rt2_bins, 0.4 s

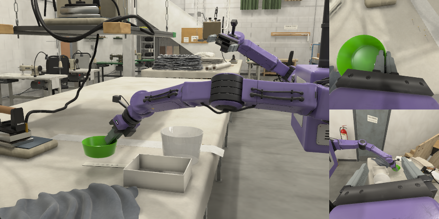R 427 -279 459, 29 96 -7, 90 -24 37, 94. L 786 93 110, 69 -18 -70, -40 -90 -15, 8. Camera 311 1182 461, 23 -95 -20, -97 -24 0

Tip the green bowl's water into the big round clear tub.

0 128 128 128 128 128 128 0 74 98 160 129 129 98 254
